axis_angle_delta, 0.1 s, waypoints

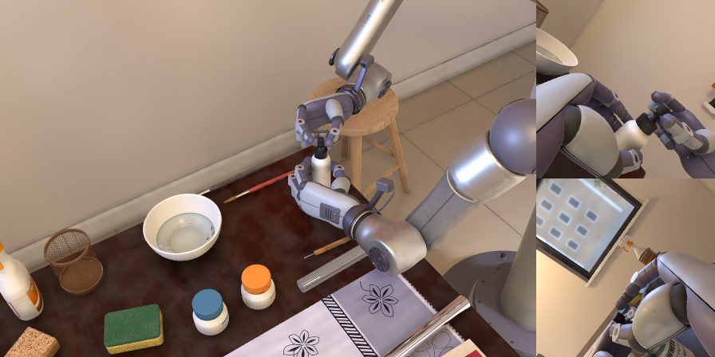R 592 170 160, -9 100 4, 100 9 2, 3, tips 17 33 137, 24 68 138, 5 36 98, -11 31 88. L 589 183 105, 8 -98 -20, -100 -7 -5, 30, tips 16 -28 136, 25 -75 138, 5 -74 138, -14 -73 133. Camera 531 990 901, 14 -69 -71, -99 -12 -7

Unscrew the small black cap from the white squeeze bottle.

right position: 0.0 0.0 0.0; rotation: -0.54 -0.28 -0.79 0.3; gripper: 0.0; thumb: 0.0 0.6 0.0; index: 0.0 -0.4 0.1; middle: 0.0 0.0 0.0; ring: 0.0 0.0 0.0
left position: 0.0 0.0 0.0; rotation: -0.91 -0.41 -0.04 0.5; gripper: 1.6; thumb: 0.0 -3.1 -1.1; index: 0.0 1.3 -0.3; middle: 0.0 1.3 -0.6; ring: 0.0 0.6 -0.2
